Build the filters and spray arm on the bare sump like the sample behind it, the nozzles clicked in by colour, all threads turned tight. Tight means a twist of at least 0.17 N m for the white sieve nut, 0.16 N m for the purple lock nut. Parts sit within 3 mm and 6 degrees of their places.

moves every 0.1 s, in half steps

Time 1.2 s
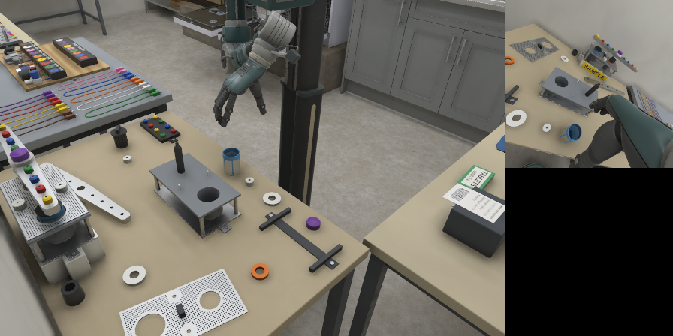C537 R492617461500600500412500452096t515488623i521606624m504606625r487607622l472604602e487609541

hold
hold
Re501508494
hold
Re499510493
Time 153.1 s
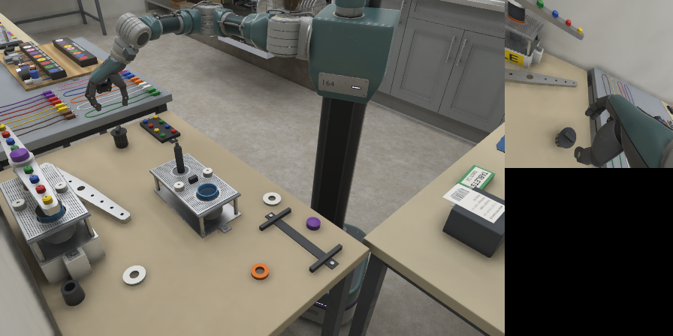C537 R394622495500600500405500470059t515510624i523583626m506584625r490540566l479539560e463587572

R497434454500466500500
R497454438500466500500
R496474424500466500500
R497492423498468501500
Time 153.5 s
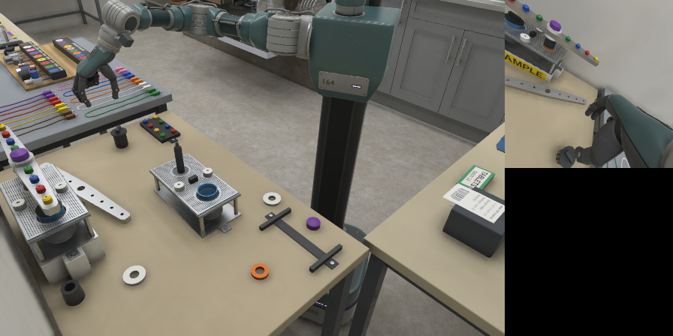C537 R393614482500600500415500447059t515510624i523583626m506584625r490540566l479539560e457585566

R498504440498476501500
R500508462500484500500
R502506483
hold
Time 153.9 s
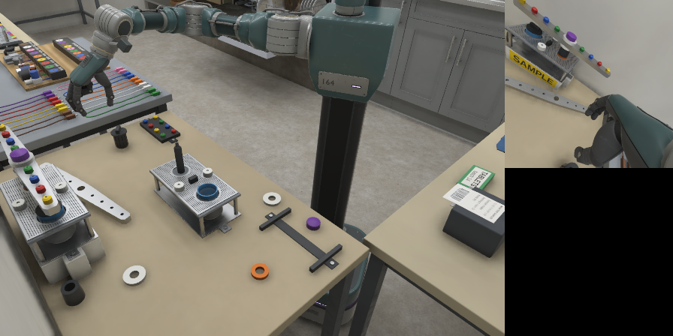C537 R393615475500600501421501439059t515510624i523583626m506584625r490540566l479539560e453583560

R503500500
hold
B500499500
B497494500
B492484500
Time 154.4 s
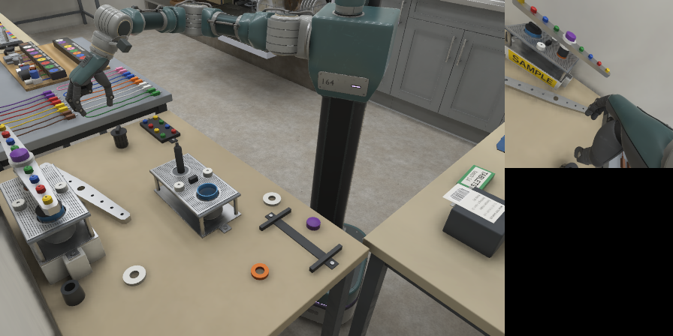C537 R392615475500600501420500439059t515510624i524583626m506584625r490540566l479539560e452583561

B487473500
B483465500
B481461501
B482462501
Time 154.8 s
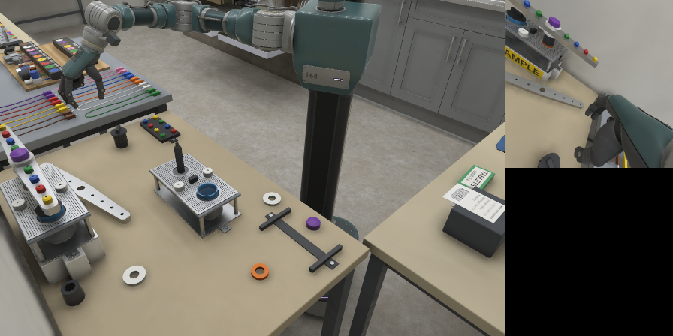C537 R381615488500600500420500439059t515510624i523583626m506584625r490540566l479539560e443583572

B484467501
B488476500
B493487501
hold
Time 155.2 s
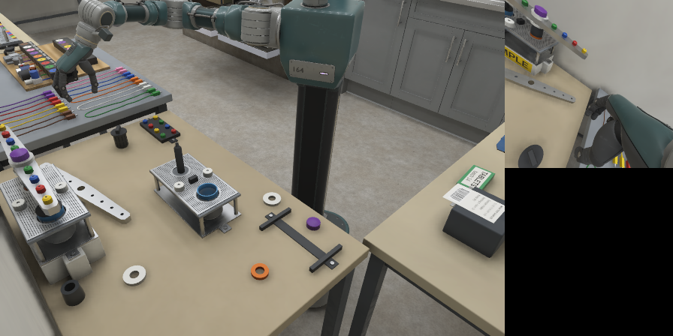C537 R375615496500600500421500439059t515510624i523583626m506584625r490540566l479539560e435583581

hold
hold
hold
hold
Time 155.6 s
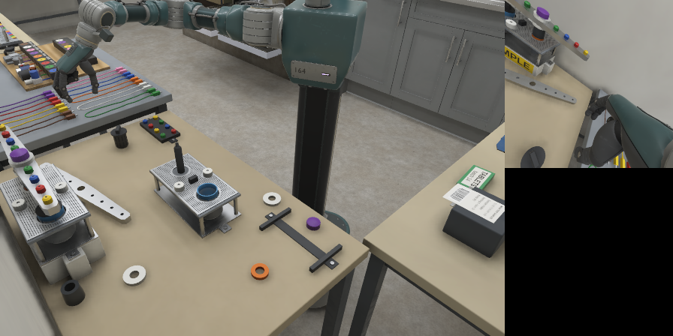C537 R376615494500600500421500439059t515510624i523583626m506584625r490540566l479539560e435583580

hold
hold
hold
R506490501500492500500t500503500i500497500m500497500
